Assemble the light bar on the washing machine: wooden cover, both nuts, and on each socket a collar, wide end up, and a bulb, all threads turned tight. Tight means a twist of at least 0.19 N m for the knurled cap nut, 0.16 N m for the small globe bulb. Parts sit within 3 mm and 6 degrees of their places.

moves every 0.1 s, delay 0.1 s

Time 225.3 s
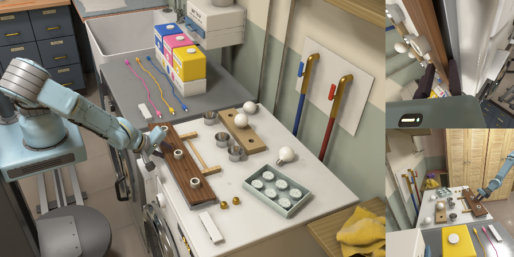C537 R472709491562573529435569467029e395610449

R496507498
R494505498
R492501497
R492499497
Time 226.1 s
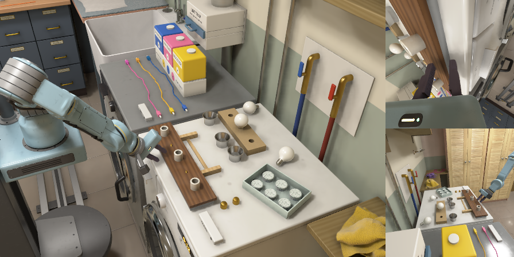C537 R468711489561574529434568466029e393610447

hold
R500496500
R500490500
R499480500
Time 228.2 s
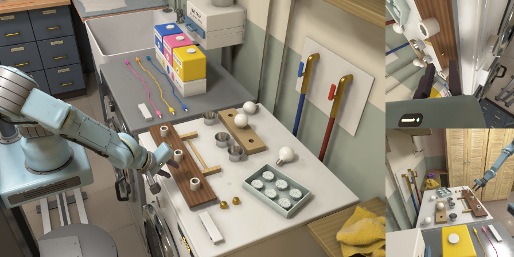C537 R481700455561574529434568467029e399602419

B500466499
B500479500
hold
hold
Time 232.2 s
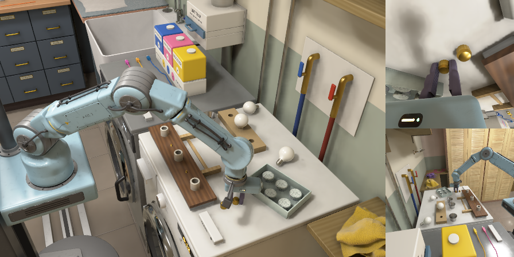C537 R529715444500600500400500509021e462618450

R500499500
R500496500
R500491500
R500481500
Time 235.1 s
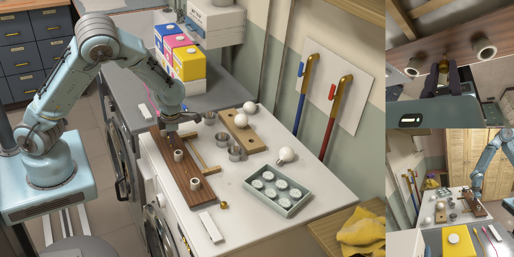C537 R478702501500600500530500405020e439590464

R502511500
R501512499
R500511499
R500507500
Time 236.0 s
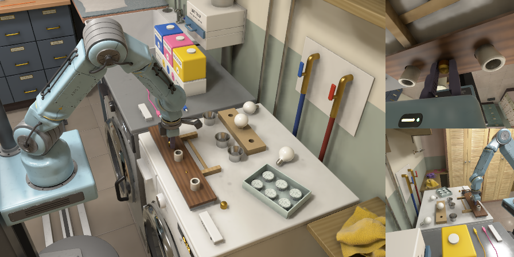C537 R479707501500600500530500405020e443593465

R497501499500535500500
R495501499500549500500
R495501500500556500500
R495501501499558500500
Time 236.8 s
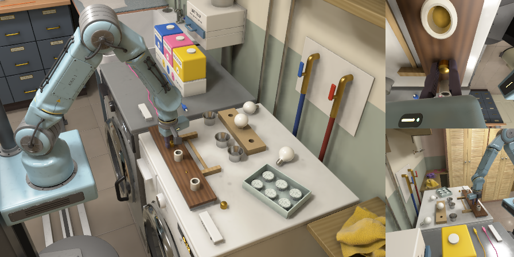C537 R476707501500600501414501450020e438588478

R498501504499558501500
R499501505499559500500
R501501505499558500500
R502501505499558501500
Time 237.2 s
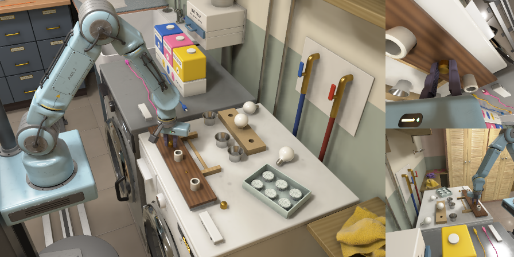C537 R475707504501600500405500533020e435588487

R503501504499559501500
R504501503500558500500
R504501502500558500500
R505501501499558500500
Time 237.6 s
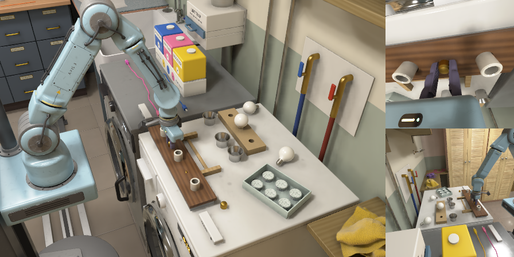C537 R477707505500600500463500593020e434588496

R505501500499557500500
R505501499499558500500
R505501498499558500500
R504501497499558500500
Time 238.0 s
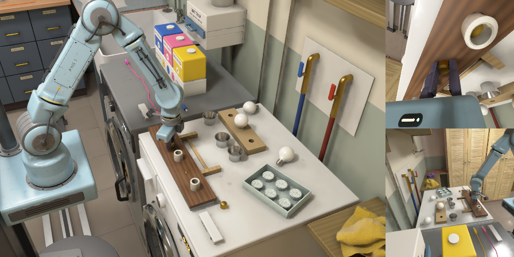C537 R479707506500600500546500589020e432590506

R504501496499558500500e497509527
R503501496499558500500e497511527
R502501495499557499500e496511526
R501501495500557499500
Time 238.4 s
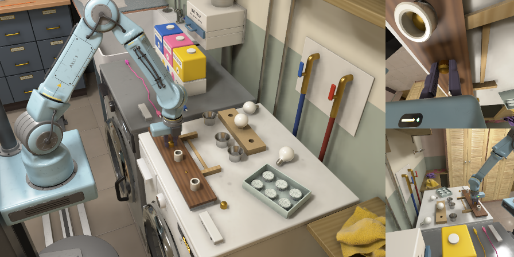C537 R480708504500600500597500522020e431594516

R500501495500557499500
R499501495499557499500
R497501495499558499500
R497501496499557499500
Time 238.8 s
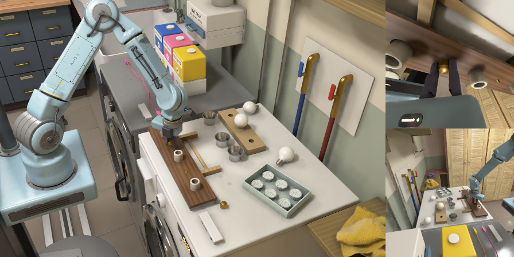C537 R480708502500600500581500441020e429599527

R496501497499557499500
R495501498499557499500
R495501499499557499500
R495501499499556499500
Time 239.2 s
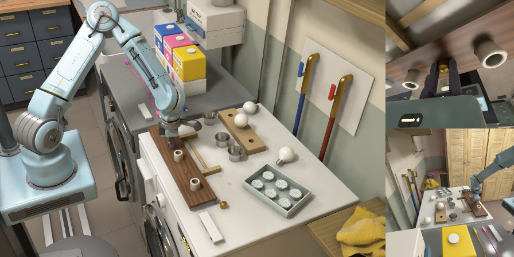C537 R478708501500600501508501400020e426607538

R495501500499557500500
R495501501499554500500
R497501502499542500500e495527522
R498501501499528500500e496528521
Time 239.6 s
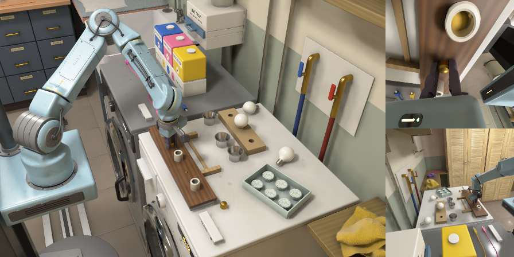C537 R476708501500600501432501427020e424618549

R499501501499514500500
hold
hold
R500501500500500500510
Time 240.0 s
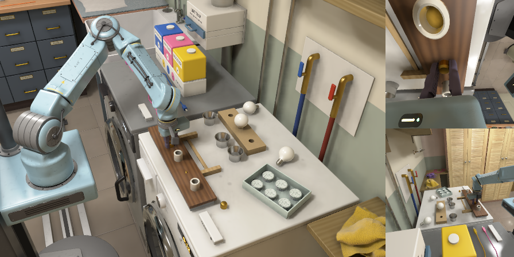C537 R476708502500600500415500447020e422625554

R500501500500500500509
hold
hold
R500499500500499500500
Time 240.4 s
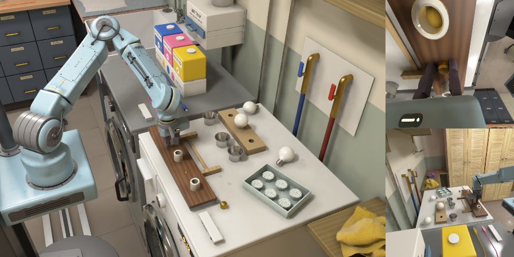C537 R476708502500600500415500448030e422625554

R499496499500495500500
R498493498500488500500
R500494497500472501500
R503498496500456501500
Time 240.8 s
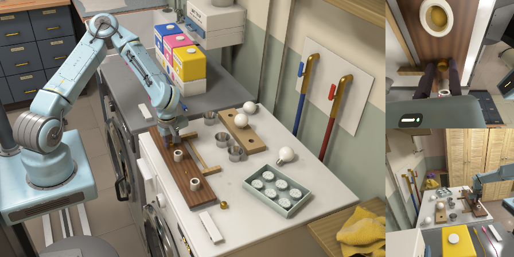C537 R475706501500600500423500436030e422623553

R505500496500448501500
R506500497501445500500
R506499499501444500500
R507499500500444501500
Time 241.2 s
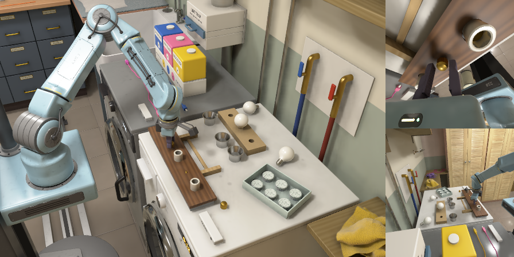C537 R478706500500600500491500400030e424612544

R507500502500445501500
R507500503501444501500
R505500504501444500500
R504500505501444500500
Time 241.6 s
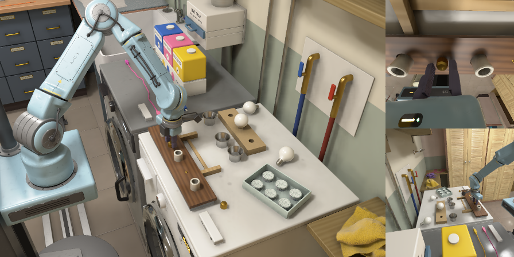C537 R480706501500600500568500426030e427602532

R503500506500444501500
R502500506500445501500
R500500507500445501500
R499500507501444501500
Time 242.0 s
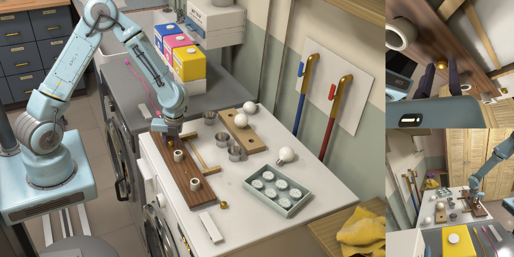C537 R481706503500600500600500501030e429596521

R498500507501444501500
R496500506501444500500
R495500505500445500500
R494500504500445500500
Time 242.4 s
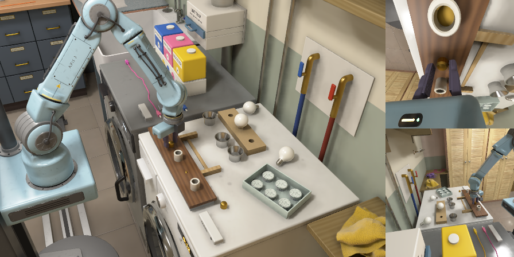C537 R480706506500600500566500575030e430591511

R494500502500444501500
R494499501500444501500e501494482
R493500500501444500500e501495482
R493500499501444500500
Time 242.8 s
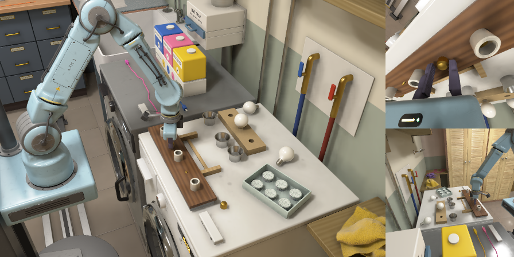C537 R478706507500600500488500599030e431589503

R494500496500445500500
R495500496500445501500
R495500495501445501500
R496500494501444500500
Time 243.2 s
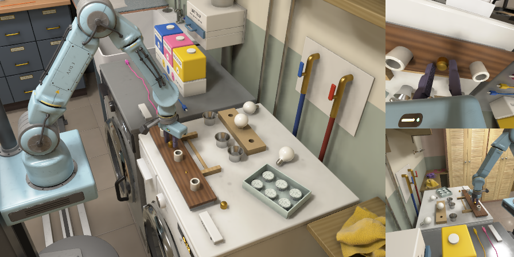C537 R475706505500600500418500557030e432587495

R498500493501445500500
R500500494500448500500
R500500495500460500500
R500500497501474500482
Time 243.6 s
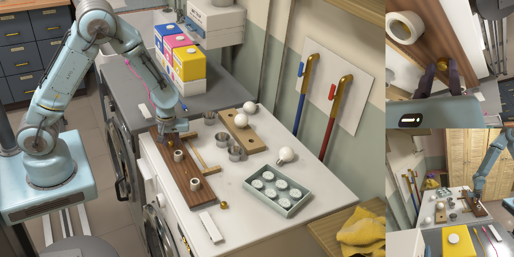C537 R475706502500600500402500482030e434586485

R502500499501487500500
R504500500
hold
hold
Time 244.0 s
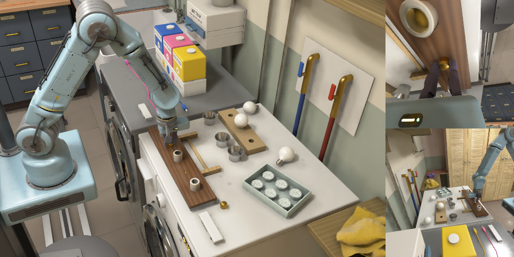C537 R475706502500600500406500465021e435587482

hold
R500500501500509500500
R500501502499519500500
R500501503499534500500
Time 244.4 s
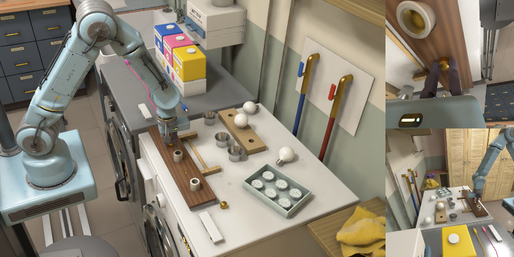C537 R475706502500600500403500474020e435587482

R500501504500548500500
R501501504500554500500
R502501504499556500500
R503501504499556500500
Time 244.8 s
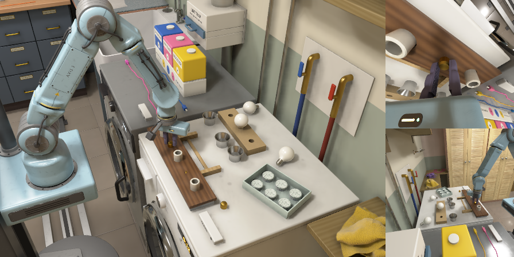C537 R475706504500600500409500542020e434587489

R504501503499557500500
R505501502499557500500
R505501501499556500500e497505525
R505501500499556500500
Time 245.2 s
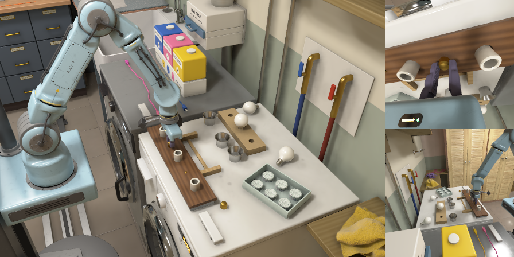C537 R477706505500600500471500596020e432588498

R505501499499555499500
R505501498499556499500
R504501497499555500500
R504501497499555500500
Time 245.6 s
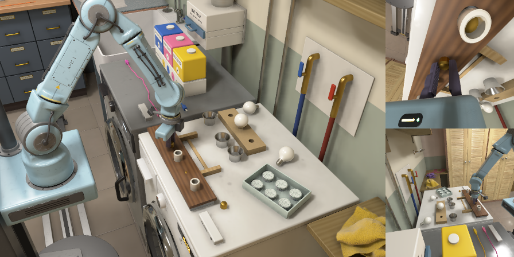C537 R479706505500600500551500586020e430590507

R503501496499555500500
R502501495499555500500
R501501495500555499500
R500501495499556499500
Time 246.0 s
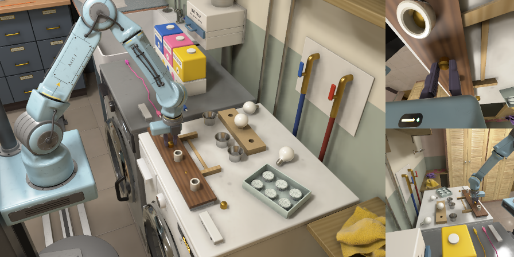C537 R480706503500600500598500520020e429593517

R499501495499555500500
R498501495500555500500
R497501496500556499500
R496501496499555499500
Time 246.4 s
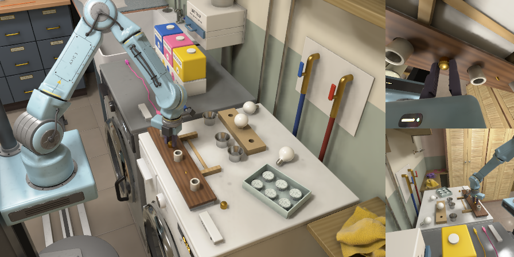C537 R480706502500600501581501441020e427598527

R496501497499554499500
R495501498499555500500
R495501499499555500500
R495501500499556499500
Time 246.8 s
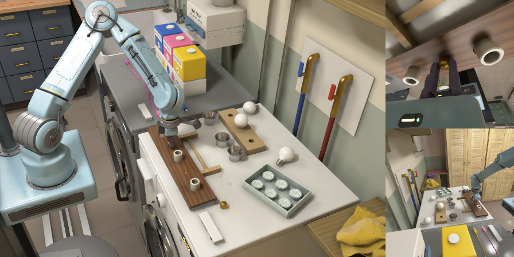C537 R478706501499600501511501401020e425606538

R495501501499555499500
R495501502499555499500
R496501503499553500500
R498501502499540500500e497530521
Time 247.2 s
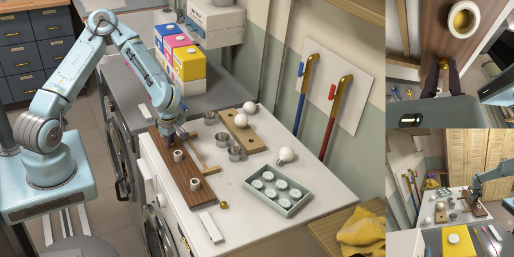C537 R476706501500600501435501424020e422617549

R499501501499526500500e498531519
R499501500499512500500
R500501500
hold
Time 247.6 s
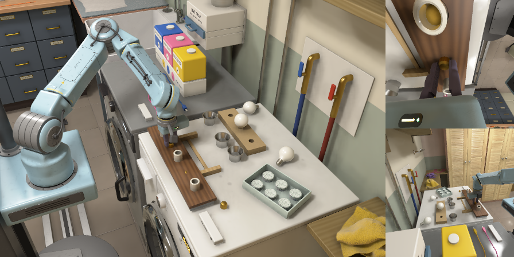C537 R475706502501600500414501450020e421628556

hold
R500501499500500501510
R500501499500500501509
hold
hold
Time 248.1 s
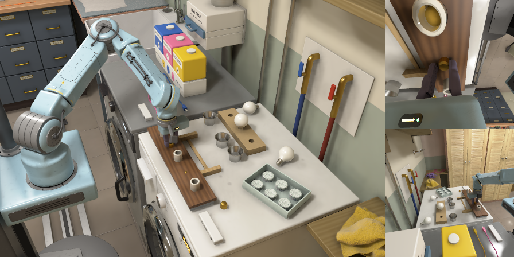C537 R475706502500600500413500450029e421628556

R499500500500497500500
R498499499500492500500
R499499497500479500500
R502500495500462500500
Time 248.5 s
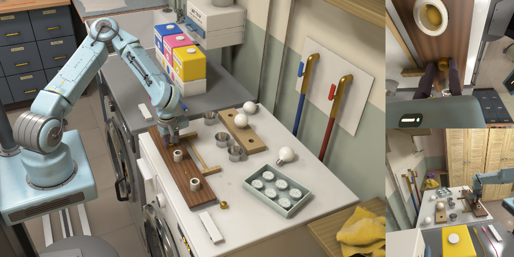C537 R475706502500600500416500445029e421627556

R504500495500451500500
R505499497500446501500
R506499498500445501500
R508500499501444501500
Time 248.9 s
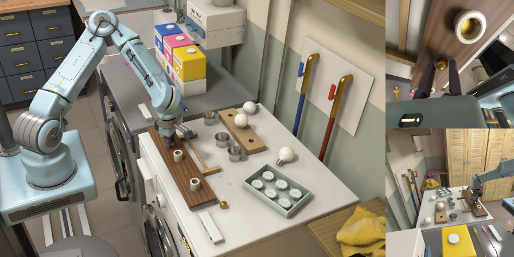C537 R476706500500600500468500405029e423617548

R507500500501443501500
R506500502501444500500
R506499503501444500500
R505499504500444501500e505483478
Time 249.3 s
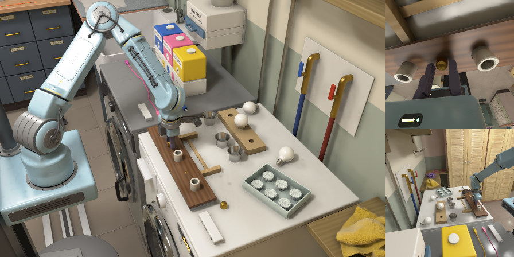C537 R479706500500600500549500413029e426606537

R504500505500444501500e504485479
R503501507500445501500
R502500506501445500500
R500499507501444500500
